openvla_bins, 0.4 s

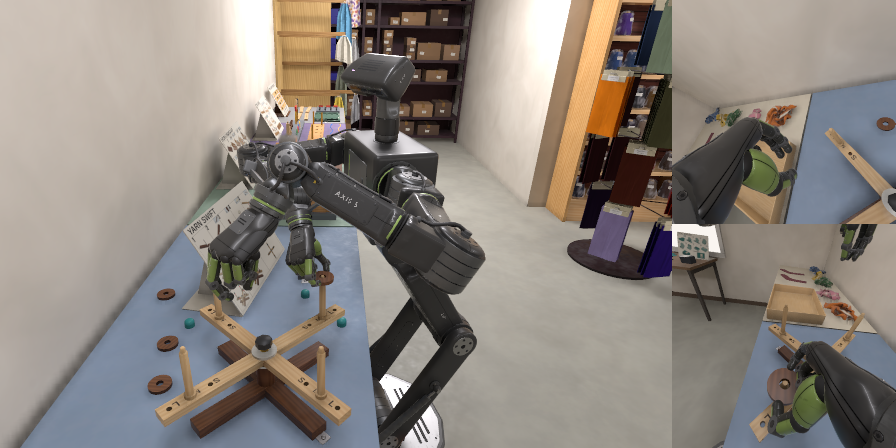R -29 134 1034, 46 85 25, -26 39 -88, 32, tips 16 15 109, 16 78 108, 6 45 63, -10 43 56, -22 42 51. L -166 106 720, -1 91 42, 76 -26 59, 22, tips 15 -28 124, 24 -66 125, 6 -66 125, -10 -41 66, -21 -39 60. Base. Camera 772, 1 -91 -42

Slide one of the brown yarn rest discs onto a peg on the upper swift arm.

128 136 132 128 128 128 45 128 128 128 128 128 128 128 128 128 128 128 128 128 128 128 128 128 128 128 128 128 60 128 128 128 128 128 128 128 128 128 128 128 128 128 128 128 128 128 128
